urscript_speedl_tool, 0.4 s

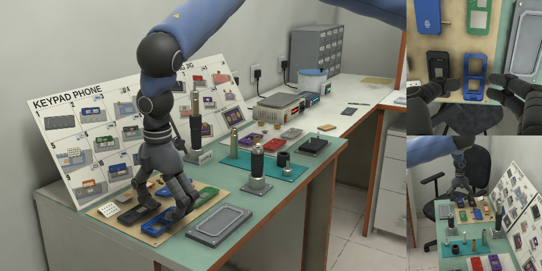R -103 474 781, 1 100 0, 80 0 -60, 46, tips 0 -35 159, 15 34 160, -15 34 160. Camera 508, -1 35 94, 100 3 0

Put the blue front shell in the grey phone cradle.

speedl(in_tool([0.001, -0.003, 0.000, 0.00, 0.00, 0.00]), a=5)
rq_move(177)
set_thumb([0.000, 0.000, 0.000])
set_index([0.000, 0.000, 0.000])
set_middle([0.000, 0.000, 0.000])
